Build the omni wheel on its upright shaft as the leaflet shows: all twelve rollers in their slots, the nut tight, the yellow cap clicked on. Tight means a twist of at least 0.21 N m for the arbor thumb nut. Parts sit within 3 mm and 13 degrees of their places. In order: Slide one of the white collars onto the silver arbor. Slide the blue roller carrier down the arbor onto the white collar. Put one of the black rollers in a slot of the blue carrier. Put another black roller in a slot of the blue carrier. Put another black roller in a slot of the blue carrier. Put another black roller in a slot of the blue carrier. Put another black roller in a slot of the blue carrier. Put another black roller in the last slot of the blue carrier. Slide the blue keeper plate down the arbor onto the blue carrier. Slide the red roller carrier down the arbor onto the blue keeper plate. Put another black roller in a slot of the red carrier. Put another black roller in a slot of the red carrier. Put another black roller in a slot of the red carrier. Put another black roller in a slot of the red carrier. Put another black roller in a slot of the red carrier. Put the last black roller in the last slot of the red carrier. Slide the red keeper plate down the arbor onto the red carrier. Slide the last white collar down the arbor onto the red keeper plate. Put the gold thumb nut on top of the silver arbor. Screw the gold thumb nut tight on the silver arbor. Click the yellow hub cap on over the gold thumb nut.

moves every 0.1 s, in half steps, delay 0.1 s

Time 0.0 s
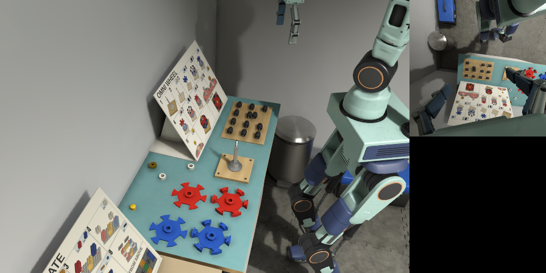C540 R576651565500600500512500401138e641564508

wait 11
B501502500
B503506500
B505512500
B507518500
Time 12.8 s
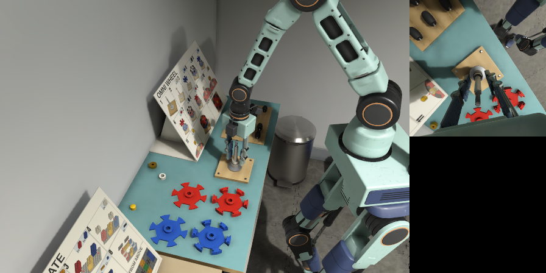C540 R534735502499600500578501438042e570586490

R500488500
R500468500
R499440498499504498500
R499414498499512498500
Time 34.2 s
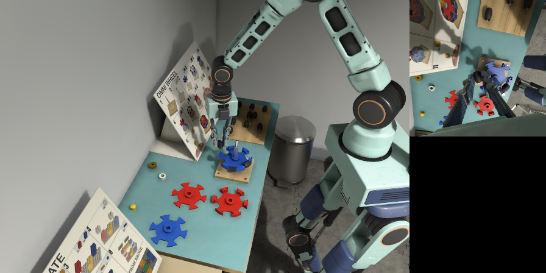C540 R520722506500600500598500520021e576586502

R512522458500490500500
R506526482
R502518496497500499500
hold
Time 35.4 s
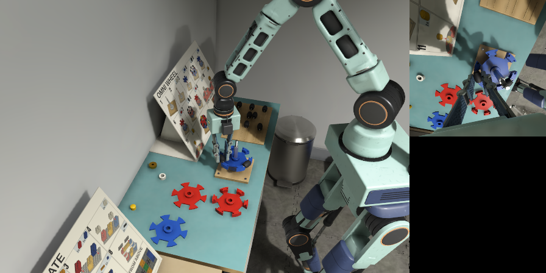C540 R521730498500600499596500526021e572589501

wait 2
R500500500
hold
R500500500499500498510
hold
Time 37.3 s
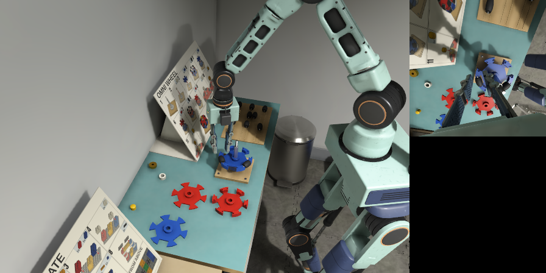C540 R521725507500600499598500518031e575588504

R526514599503530501500
R527516598502530499500
R525516595502530499500
R525516595503528501500
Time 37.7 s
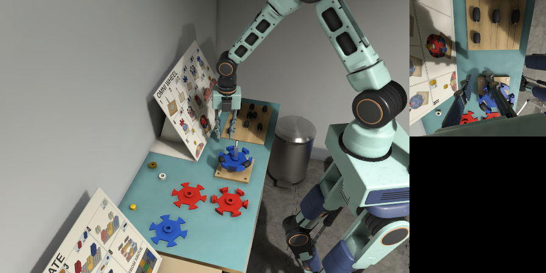C540 R526728529501600499600499495031e578591513

R522518585503524501500
R520522575503522501500
R512524547
R507522524500504500500
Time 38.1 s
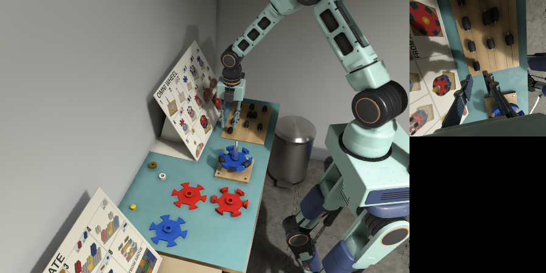C540 R531733548500600500597500475031e580596521

R504512510
hold
R500500500503500501500
R499500498
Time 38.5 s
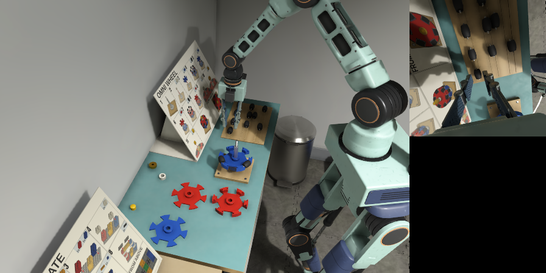C540 R532736551500600500596499473031e580599523

hold
R500502500
R500514500
R500526500
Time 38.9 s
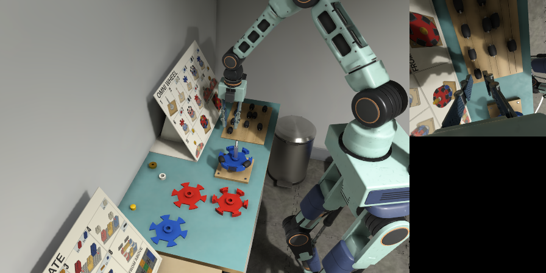C540 R532736551500600501596500473031e580598523

R500528500
R500522500
hold
hold
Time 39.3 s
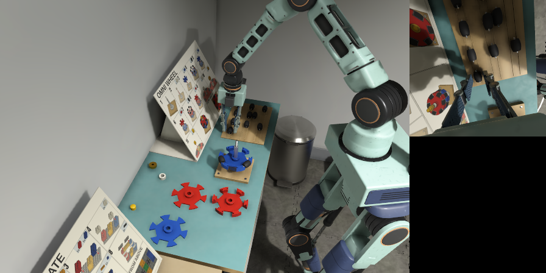C540 R532741551500600500596500473031e578602524

hold
hold
R500502500500502500469
hold
R500500500
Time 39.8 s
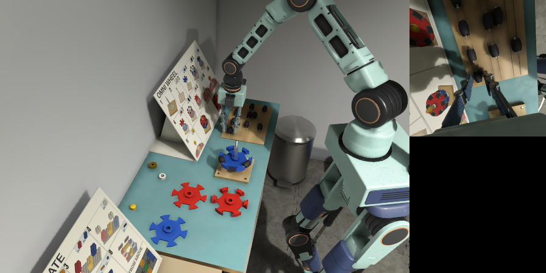C540 R532741551500600501596500473028e577602524

hold
R500496500
R501480497
R499462491500504500500
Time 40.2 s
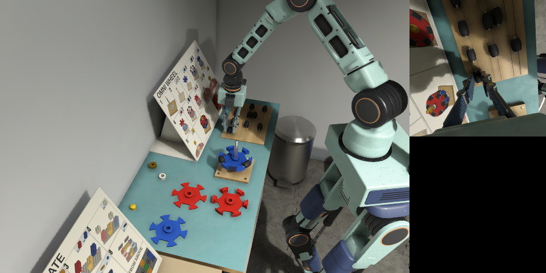C540 R532741551500600501596500473021e578602524

R494450464500516500500
R487450433499528498500
R485458413499534498500
R483468407500534500500
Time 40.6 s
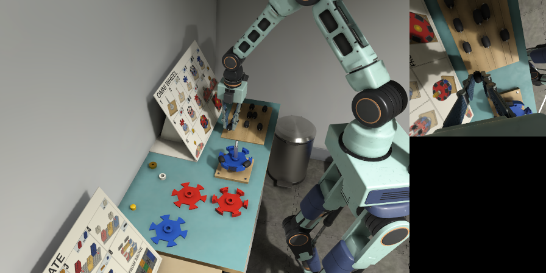C540 R531731543500600501592500461021e579594516

R483474403498534501500
R484478404497534499500
R485486413499530498500
R488494427499524498500
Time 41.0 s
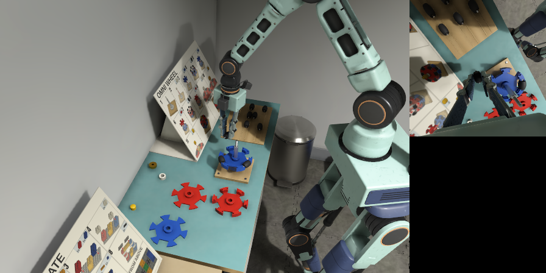C540 R527725522499600500579501439021e576586502

R491504451500514500500
R495512473498506501500
R498510489
hold
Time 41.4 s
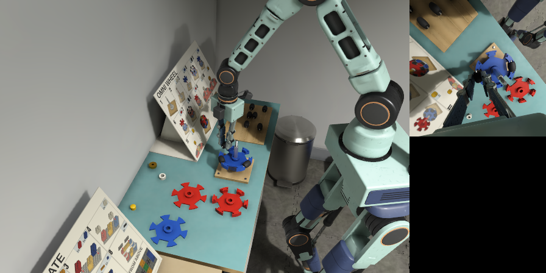C540 R525726511500600500571500430021e573585495

R500500500
hold
R500502500
R499508498
R499514498
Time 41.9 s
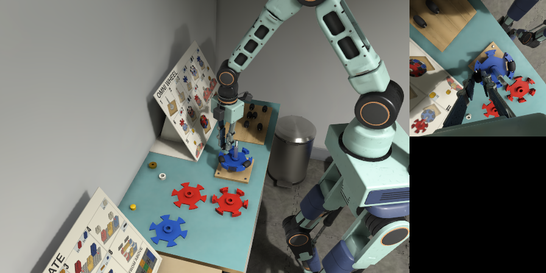C540 R525726510500600500571500429021e573585496

R500516500
R500516500
R500514500
R500510500
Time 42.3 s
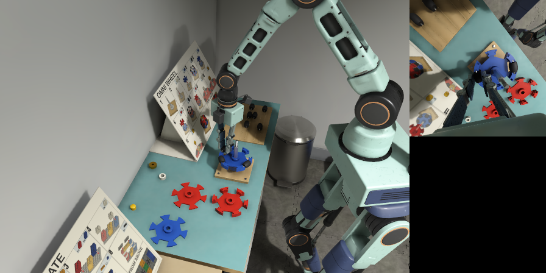C540 R524730510500600500571500430020e571587496

hold
hold
hold
R500500500502500499510
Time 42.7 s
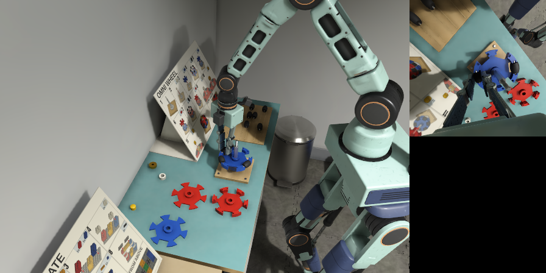C540 R524731510500600500571500430020e570588496

hold
hold
hold
R500490504
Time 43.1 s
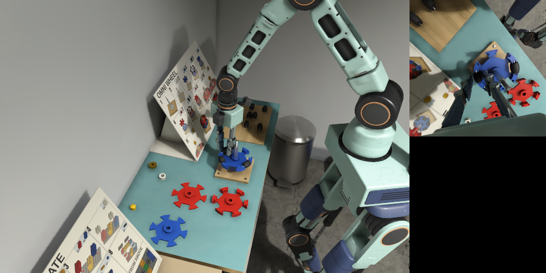C540 R525731510500600501571500430031e570588496

R504474510
R513472529498492501500
R530484561498482501500
R542500584500474500500
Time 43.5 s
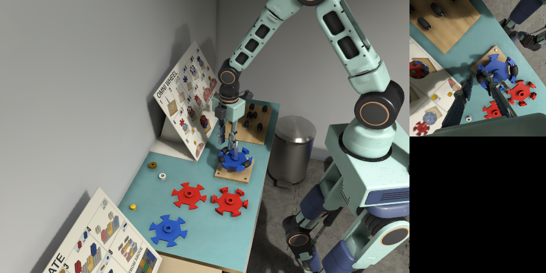C540 R527727515500600500574500433031e574585497

R544510591500468500500
R544514591500464500500
R544516591500464500500
R543518589500466500500
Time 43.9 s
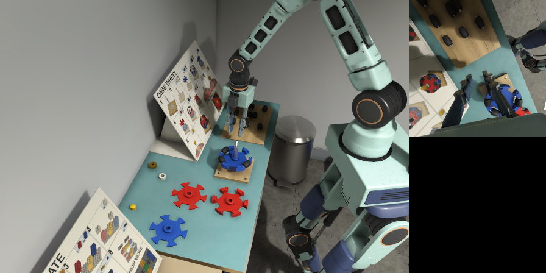C540 R537729535500600500588500453031e581587510

R543518589502466499500
R539518584502470499500e525524545
R533518573500474500500e522524540
R527518556500482500500e520520532
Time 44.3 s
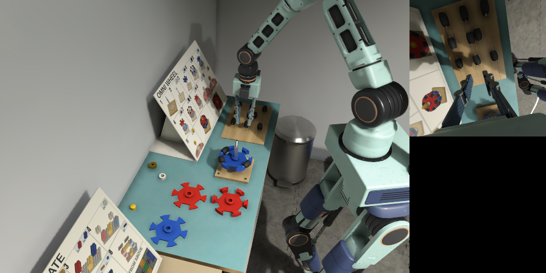C540 R546733554501600500597499476031e588592522

R518516538503492501500
R510510520503496501500
R503506505
hold
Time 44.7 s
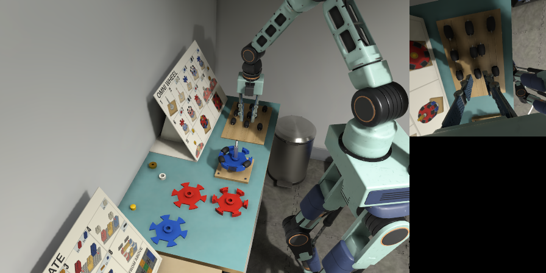C540 R549736561500600500599500483031e591596528

R500500500
hold
R500506500
R500520500500502500500
R500528500
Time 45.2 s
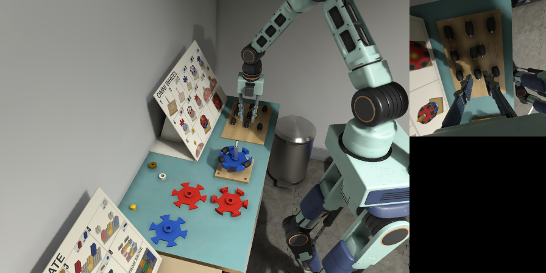C540 R549736561500600500599500483031e591597528

R500526500
R500516500
R500506500
hold
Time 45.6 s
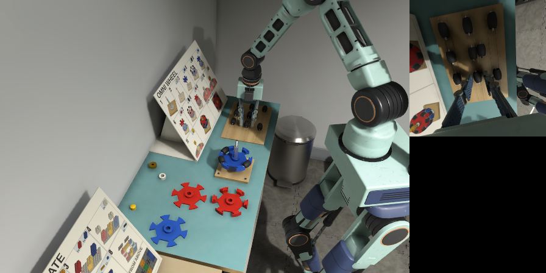C540 R549741561500600500598500482031e589600530

hold
R500500500500500500469
hold
hold
hold
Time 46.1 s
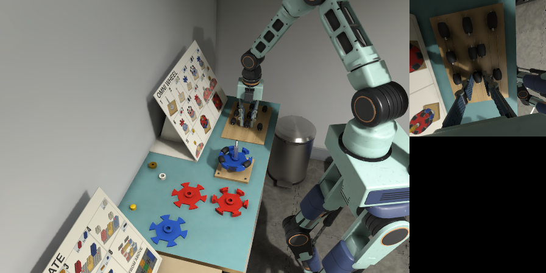C540 R549741561500600500598500482022e589600530

hold
hold
R500492496500502500500
R497476488500508500500
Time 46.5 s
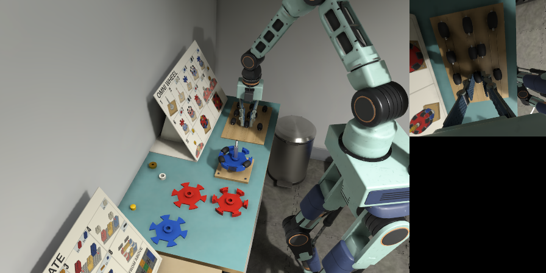C540 R549741561500600500598500482021e589600530

R493468476500516500500
R492472467500528500500
R491480466500536500500
R492486467499536498500
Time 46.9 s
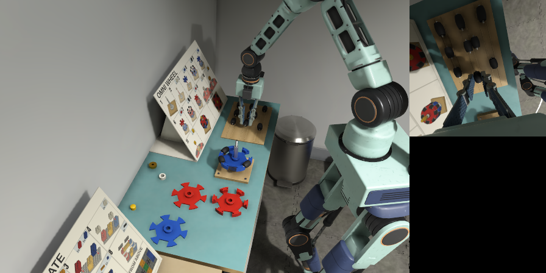C540 R548735555500600501594500466021e588595524

R491488466499536498500
R491488466500538500500
R491488466500538500500
R492490467497536499500
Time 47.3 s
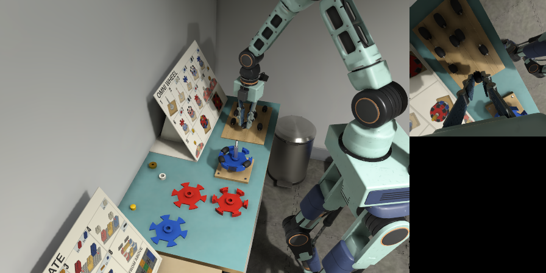C540 R546733548500600501580500441021e585591518

R492490467497536499500
R491490466500536500500
R491490466500536500500
R492490465500536500500
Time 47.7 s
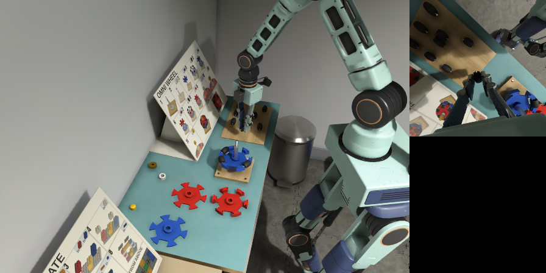C540 R544730540500600500561500421021e582588511

R491490466500538500500
R491490466500538500500
R491490466499536498500
R491490466499536498500
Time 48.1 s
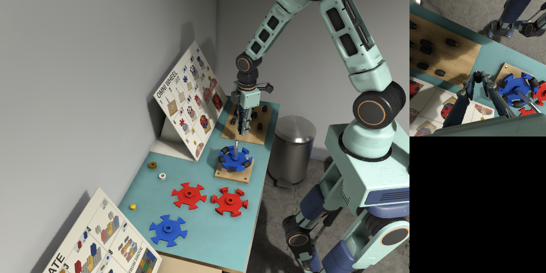C540 R542728533500600500535500407021e580585504

R491490466500536500500
R491490466500536500500
R491490466500536500500
R491494466500536500500
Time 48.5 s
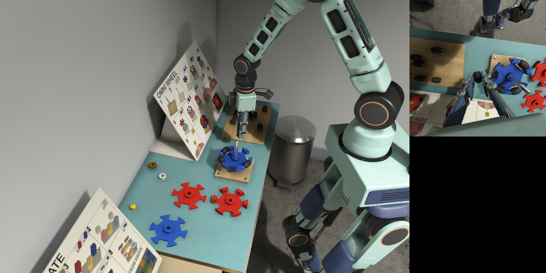C540 R540726525500600500508500400021e578583497

R490494464500538500500
R491494463500536500500
R491500463500530500500
R492510472500518500500
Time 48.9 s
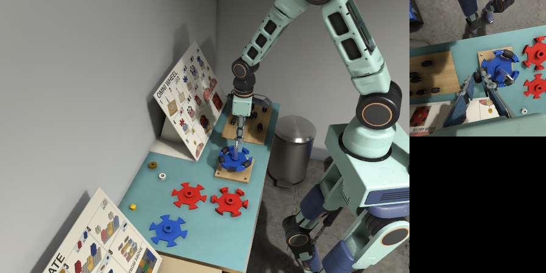C540 R538725517500600500480500402021e576581490

R494512483498508501500
R498506492498504501500
hold
hold
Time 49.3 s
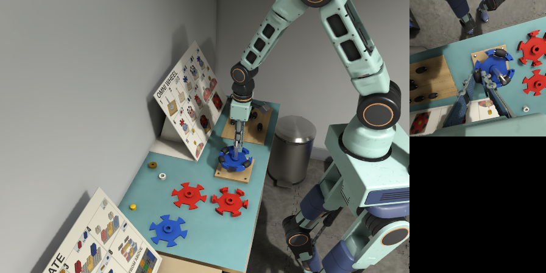C540 R537726514499600500474500404021e574582487

hold
R500508500
R501516497
R501516497
R500514500
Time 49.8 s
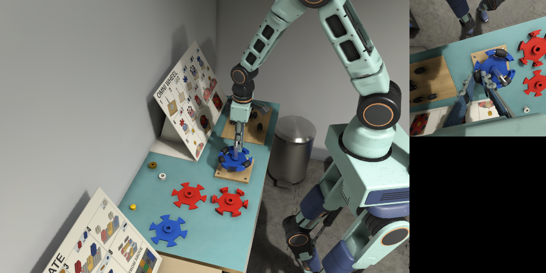C540 R537728513499600500474500403021e573583488

R500512500
R500510500
hold
hold
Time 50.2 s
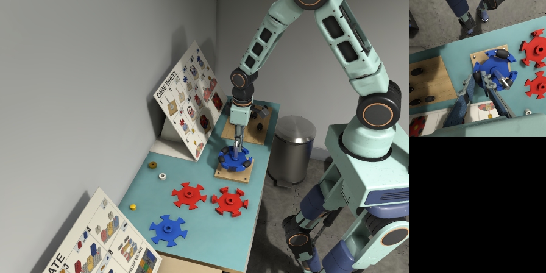C540 R537731513499600500474500403021e572584489

hold
hold
R500500500500500500510
hold
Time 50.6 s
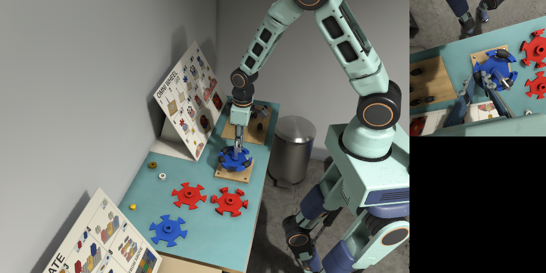C540 R537731513499600500474500403021e572584489

hold
hold
R500498500
R502482503500502500500
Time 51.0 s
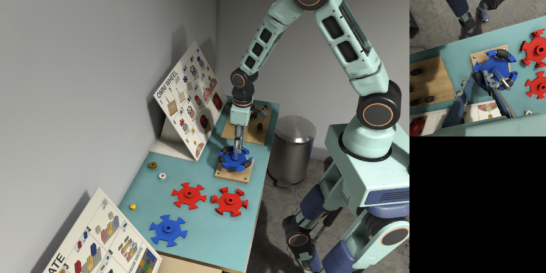C540 R537731513499600500474500403031e572584489

R505464509500506500500
R514466522500516500500
R519482535500528500500
R522494540499536498500
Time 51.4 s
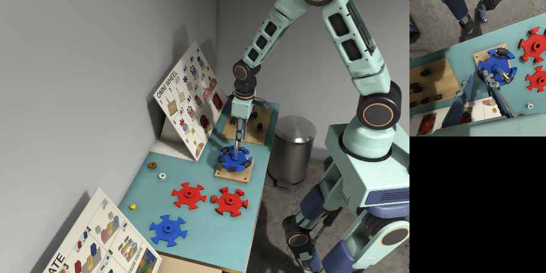C540 R539725517499600500465500406031e576581488

R520500537499538498500
R520506537500538500500
R520508537502538499500
R520508537502536499500
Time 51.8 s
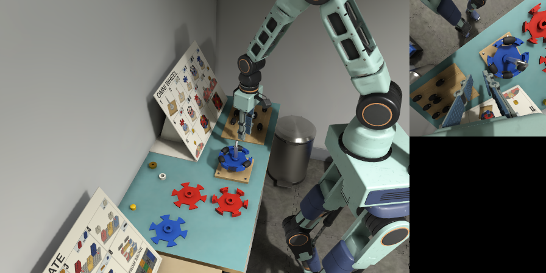C540 R543725525500600500440499420031e576581490

R519508535500536500500
R522510536500538500500
R522510536500538500500
R519508535501536502500
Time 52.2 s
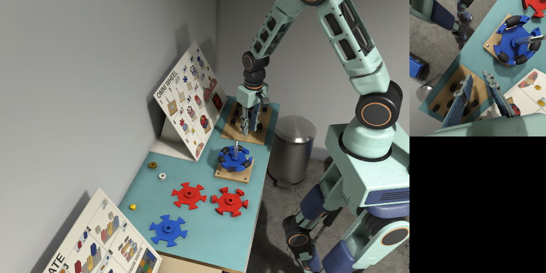C540 R548727533500600500420500440031e575583494

R519508535500536500500
R522510536502538499500
R519510535502538499500
R519508535500536500500
